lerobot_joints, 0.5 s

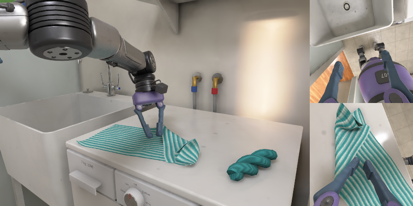R joints 93 40 -111 61 -93 91 146, 574 -450 38, -19 -32 -93, -81 59 -4, 12. L joints 116 30 -91 112 -64 93 -97, 375 93 252, 0 0 -100, 0 -100 0, 100. Torso joints 218. Camera 107 -800 273, 78 58 -24, 59 -81 -2
{"right_j1.pos": 93.2, "right_j2.pos": 40.4, "right_j3.pos": -111.3, "right_j4.pos": 60.6, "right_j5.pos": -92.6, "right_j6.pos": 91.5, "right_j7.pos": 146.5, "right_grip.pos": 12, "left_j1.pos": 116.2, "left_j2.pos": 29.8, "left_j3.pos": -90.6, "left_j4.pos": 111.8, "left_j5.pos": -64.3, "left_j6.pos": 93.0, "left_j7.pos": -97.5, "left_grip.pos": 100, "t1.pos": 217.8}

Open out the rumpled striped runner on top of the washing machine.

{"right_j1.pos": 91.0, "right_j2.pos": 39.8, "right_j3.pos": -111.4, "right_j4.pos": 59.5, "right_j5.pos": -93.1, "right_j6.pos": 89.3, "right_j7.pos": 146.5, "right_grip.pos": 12, "left_j1.pos": 116.2, "left_j2.pos": 29.8, "left_j3.pos": -90.6, "left_j4.pos": 111.7, "left_j5.pos": -64.3, "left_j6.pos": 93.0, "left_j7.pos": -97.5, "left_grip.pos": 100, "t1.pos": 217.8}
